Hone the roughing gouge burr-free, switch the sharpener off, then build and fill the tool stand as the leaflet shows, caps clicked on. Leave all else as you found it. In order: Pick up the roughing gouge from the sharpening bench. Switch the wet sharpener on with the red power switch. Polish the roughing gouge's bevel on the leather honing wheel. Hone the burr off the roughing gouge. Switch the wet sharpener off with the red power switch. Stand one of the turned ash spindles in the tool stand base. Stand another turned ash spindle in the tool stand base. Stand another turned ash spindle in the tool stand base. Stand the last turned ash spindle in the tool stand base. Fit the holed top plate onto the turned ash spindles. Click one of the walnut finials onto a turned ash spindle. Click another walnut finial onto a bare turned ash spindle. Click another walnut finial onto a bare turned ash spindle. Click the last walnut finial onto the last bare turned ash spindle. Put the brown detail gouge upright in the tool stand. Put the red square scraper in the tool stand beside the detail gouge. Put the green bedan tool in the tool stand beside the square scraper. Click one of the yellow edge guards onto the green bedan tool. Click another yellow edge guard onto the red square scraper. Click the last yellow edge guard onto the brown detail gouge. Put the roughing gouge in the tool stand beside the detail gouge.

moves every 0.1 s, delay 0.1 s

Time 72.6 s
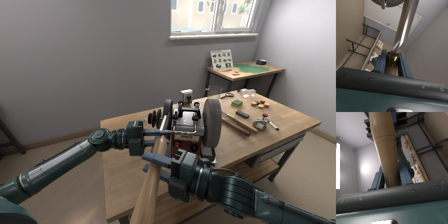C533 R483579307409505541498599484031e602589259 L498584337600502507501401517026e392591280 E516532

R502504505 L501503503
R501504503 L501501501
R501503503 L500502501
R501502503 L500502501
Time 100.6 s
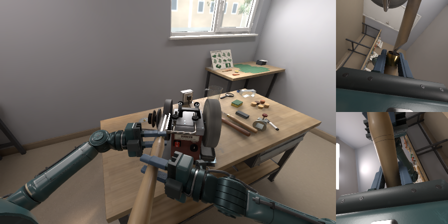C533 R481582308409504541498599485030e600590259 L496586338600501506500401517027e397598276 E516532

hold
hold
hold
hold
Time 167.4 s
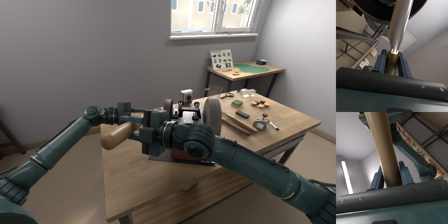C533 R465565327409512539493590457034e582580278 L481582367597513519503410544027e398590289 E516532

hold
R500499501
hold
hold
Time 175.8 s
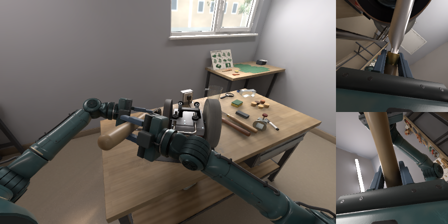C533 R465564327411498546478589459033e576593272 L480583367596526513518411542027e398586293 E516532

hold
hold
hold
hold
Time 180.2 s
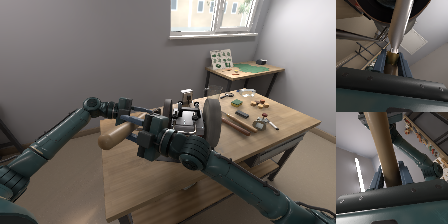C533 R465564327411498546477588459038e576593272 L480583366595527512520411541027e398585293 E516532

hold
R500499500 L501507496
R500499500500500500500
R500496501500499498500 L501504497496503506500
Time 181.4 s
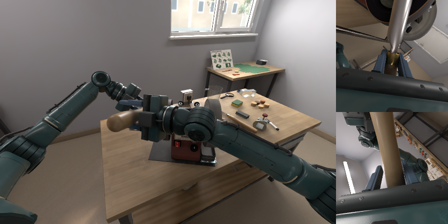C533 R466555330409514538495589455046e582570283 L481578368578562496560427533026e406571309 E516532

R502503502500498496500 L500501502501504508500
R501505501500499497500 L500504501501502505500
R500503500 L500501500501501502500
L500499500
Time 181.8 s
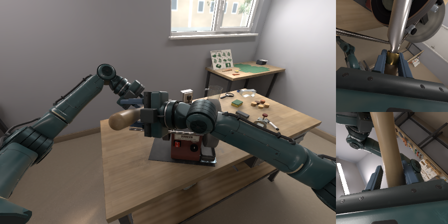C533 R466556331408518536500589455046e583567284 L481579369573568493567432530026e409568311 E516532

R500500499500500500460
R500500500500500500460
R500499500500500500460
hold
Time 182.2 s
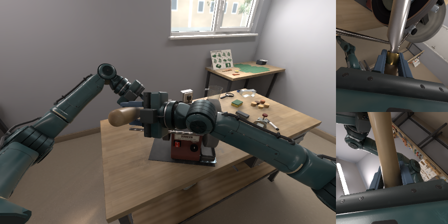C533 R466556331408518536500589455034e583567284 L481579369573568493567432531026e409568311 E516532

hold
hold
hold
hold
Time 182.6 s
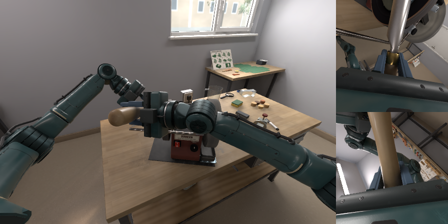C533 R466556331409518536500589455034e583567284 L481579369573568493567432531026e409568311 E516532

hold
hold
hold
hold
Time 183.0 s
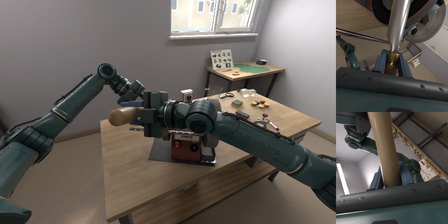C533 R466556331409518536500589455034e583567284 L481579369573568493567432531026e409568311 E516532

hold
hold
hold
hold
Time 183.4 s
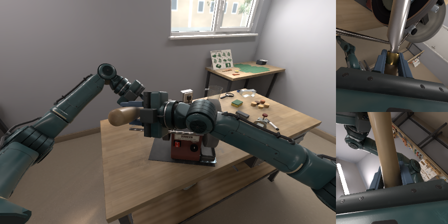C533 R466556331408518536500589455034e583567284 L481579369573568493567432531026e409568311 E516532

hold
hold
hold
hold
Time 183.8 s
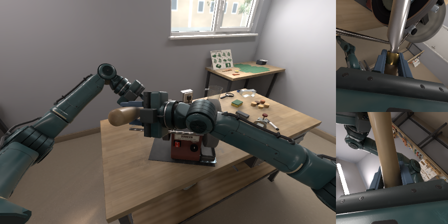C533 R466556331408518536500589455034e583567284 L481579369573568493567432531026e409568311 E516532

R503503497500498497500 L503501497501499497500
R505506494500497495500 L505503495501498495500
R503507494 L503505494501499496500
R500507495 L500506495
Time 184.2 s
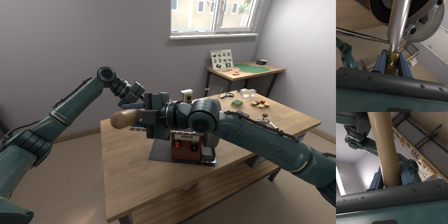C533 R467558329409522534505589454034e584566283 L482580368576565495563429532026e407571309 E516532

R500506496 L499506496
R500504497 L499507495
R500502498e501498500
hold
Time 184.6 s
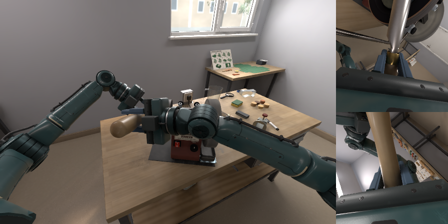C533 R467561328409522534505589455034e585567283 L482581367576564496562428530026e406572308 E516532

hold
hold
R500499501499500500500
hold
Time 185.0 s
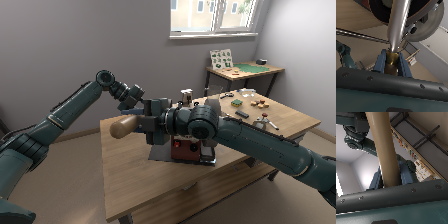C533 R467561328409522534505589455034e585567283 L482581367577564496562428531026e406572308 E516532

hold
hold
hold
hold
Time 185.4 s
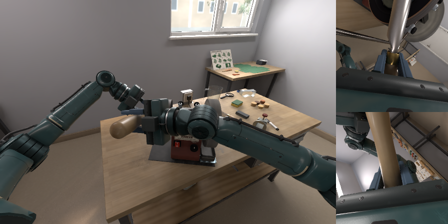C533 R467561328409523534505589455034e585567283 L482581367577564496562428531026e406572308 E516532

hold
hold
hold
hold
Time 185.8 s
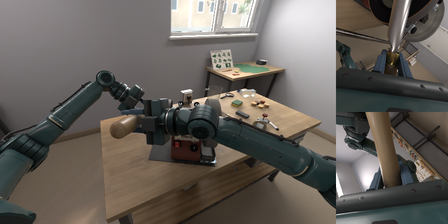C533 R467561328409523534505589455034e585567283 L482581367577564496562428531026e406572308 E516532

hold
hold
hold
hold
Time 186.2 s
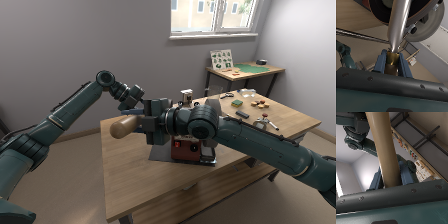C533 R467561328409523534505589455034e585567283 L482581367577564496562428531026e406572308 E516532

hold
hold
R502498500500501501500 L501504497499501502500
R504498500500501502500 L502504496499502503500
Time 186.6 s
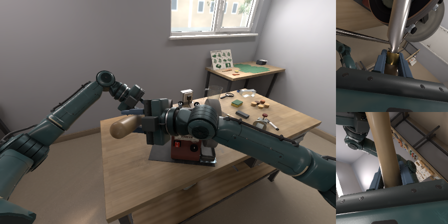C533 R467561328409522534505589455034e585567283 L483581367576565495563428530026e406572308 E516532

L502504496
R502498500500500501500
hold
hold
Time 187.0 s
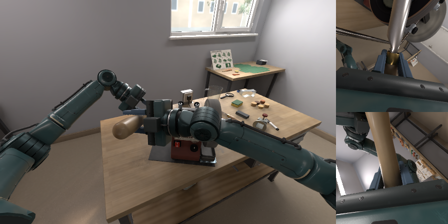C533 R468561328408521534503589455034e586568282 L483581367575566495564429530026e407571309 E516532

L500505497499501501500
R500499501500501501500
hold
R500498501
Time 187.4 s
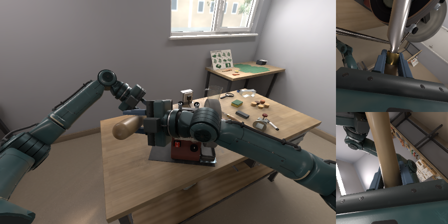C533 R468561328408520535502589455034e586569282 L483582367575566495564429530026e407571309 E516532

hold
L501504497499501501500
hold
L501504497499501501500
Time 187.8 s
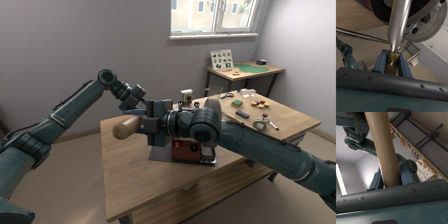C533 R468561328408520535502589454034e586569282 L483582367575566495564430530026e407571309 E516532

hold
hold
hold
hold
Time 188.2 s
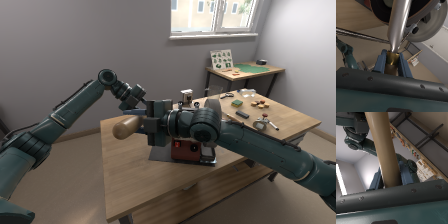C533 R468561328408520535502589454034e586569282 L483582366575566494565430530026e407571309 E516532

hold
R500497500500500501500 L500504497499501502500
hold
hold
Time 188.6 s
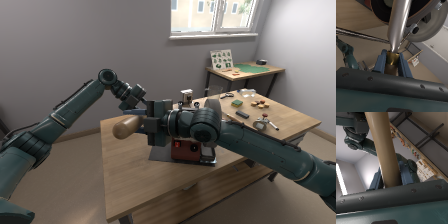C533 R468561328408519535501589454034e586569282 L483581366574567494565430530026e407571309 E516532

hold
hold
hold
R500498501501501501500
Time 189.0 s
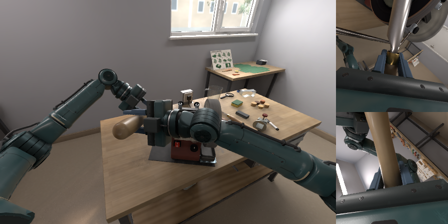C533 R468561328408519535501589454034e586569282 L483581366574567494565430530026e407571310 E516532

hold
hold
L501504497499501501500
hold
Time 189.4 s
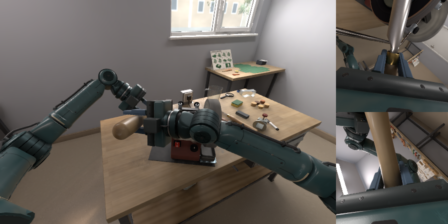C533 R468561328409519536500589455034e586570281 L483581366574567494566431529026e408571310 E516532

hold
hold
hold
hold
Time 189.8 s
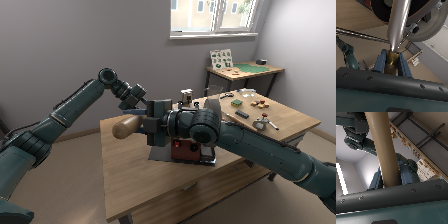C533 R468561328408518536500589455034e586570281 L483581366574567494566431529026e408571310 E516532

L500504497499501502500
hold
hold
R500498500500500500500
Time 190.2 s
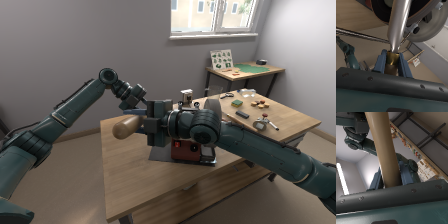C533 R468561328408518536500589455034e586570281 L483581366573568493566431529026e408570310 E516532

hold
hold
R500499500501500500500
hold
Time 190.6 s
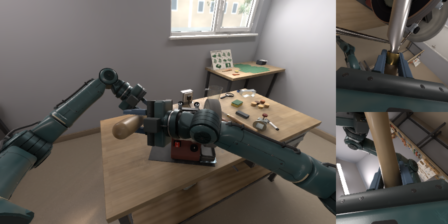C533 R468561328408518536500589454034e586570281 L483581366573568493566431529026e408570310 E516532

hold
L500504498500500501500
hold
hold
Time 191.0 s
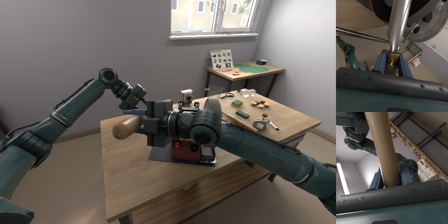C533 R468561328408518536499589454034e586570281 L483581366573568493567431529026e408570310 E516532

hold
hold
hold
hold
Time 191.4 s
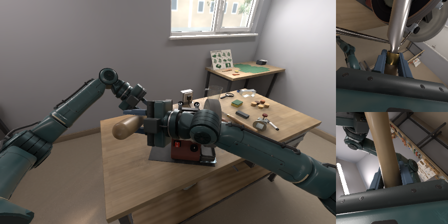C533 R468561328408518536499589454034e586570281 L483581366573568493567431529026e408570310 E516532

hold
hold
hold
hold
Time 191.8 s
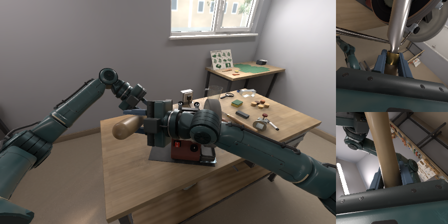C533 R468561328408518536499589455034e586570281 L483581366573568493567431529026e408570310 E516532

hold
hold
hold
hold
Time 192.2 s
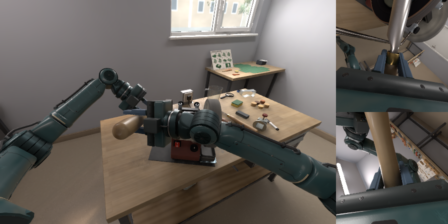C533 R468561328408518536499589455034e586570281 L483581366573568493567431529026e408570310 E516532

hold
hold
hold
hold
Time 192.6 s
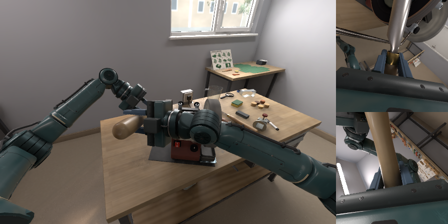C533 R468561328408518536499589455034e586570281 L483581366573568493567431529026e408570310 E516532

hold
R501500499 L500506497
R501502499500501501500 L501508496
L500508496499501502500
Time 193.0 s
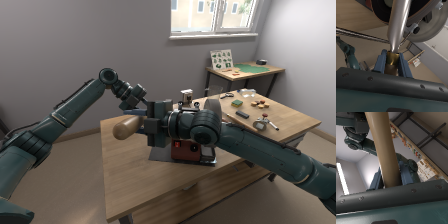C533 R468561327408517536499589455034e586571281 L483582366573568494567431528026e407571310 E516532

R500499500
R500499500500500500500
hold
hold
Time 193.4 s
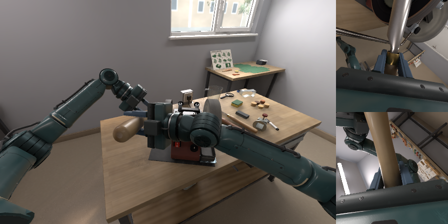C533 R468562327408517537498589455034e586572281 L483582366573569494567432528026e408571310 E516532

hold
hold
hold
hold
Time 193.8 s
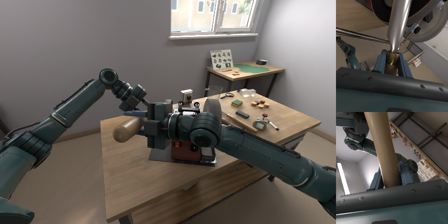C533 R468562327408517537499589455034e586572281 L483582366573568493567431528026e408571310 E516532

R500498500500500501500
hold
hold
R500499501
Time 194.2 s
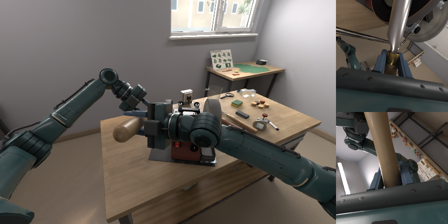C533 R468561327408516536498589455034e586572281 L483582366572569493567432528026e408571310 E516532

hold
hold
hold
L500506497499501502500
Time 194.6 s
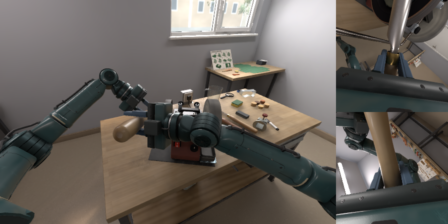C533 R468561327408516536498589455034e586572281 L483582366572569493567432528026e408571310 E516532

hold
hold
hold
L500506497
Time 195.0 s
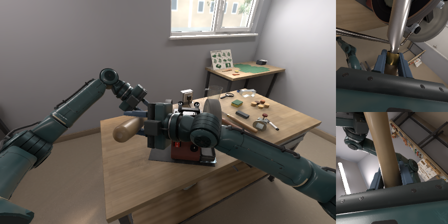C533 R468561328408516537497589455034e586572280 L483582366572569493568432528026e408570310 E516532

hold
R500498500500501500500
hold
hold
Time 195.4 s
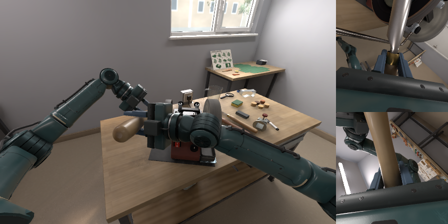C533 R468561327409516537497589455033e586573280 L483582366572569493568432528026e408570310 E516532

hold
hold
R500499500500500501500
hold
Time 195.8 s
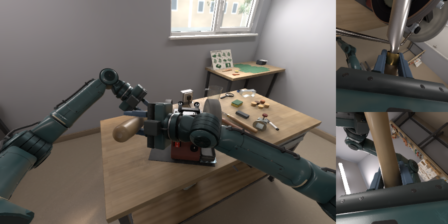C533 R468561328409516537497589455034e586573280 L483582366572569493568432528026e408570310 E516532

hold
R500498500 L500506497499500502500
hold
hold
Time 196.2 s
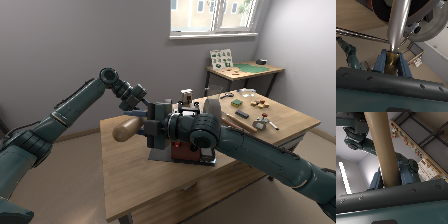C533 R468561327408515537496589455033e586573280 L483582366572569493568432528026e408570310 E516532

hold
hold
L500506497499501502500
hold
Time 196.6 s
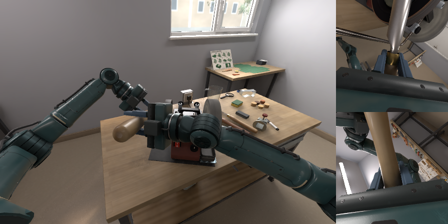C533 R468561328408515537496589455033e586573280 L483582366572569493568432528026e408570310 E516532

hold
R500499500500500500500
hold
hold
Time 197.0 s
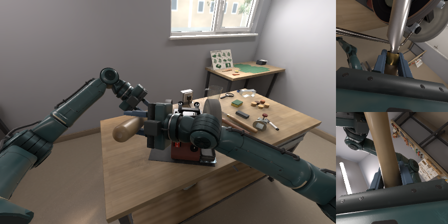C533 R468561327408515537496589455033e586573280 L483582366571570493569433527026e408570310 E516532

hold
hold
hold
hold
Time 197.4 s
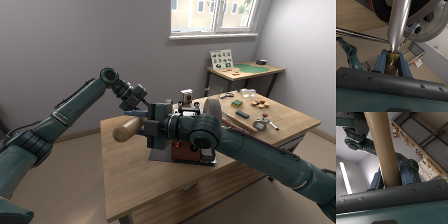C533 R468561327408515537496589455033e586573280 L483582366571570493569433527026e408570310 E516532

hold
hold
hold
hold
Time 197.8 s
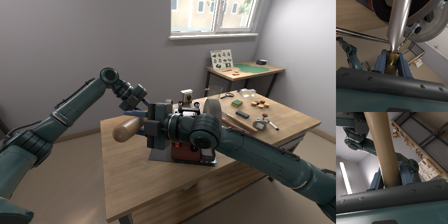C533 R468561327408515537496589455033e586573280 L483582366572569493568432527026e408570310 E516532

hold
hold
hold
hold
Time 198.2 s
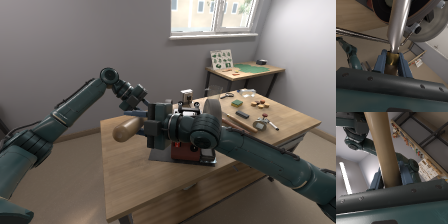C533 R468561327408515537496589455033e586573280 L483582366571570493569433527026e408570310 E516532

hold
hold
hold
hold
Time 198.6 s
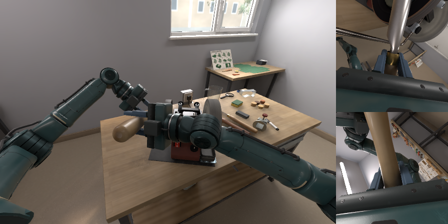C533 R468561327408515537496589455033e586573280 L483582366571570493569433527026e408570310 E516532

hold
hold
hold
hold
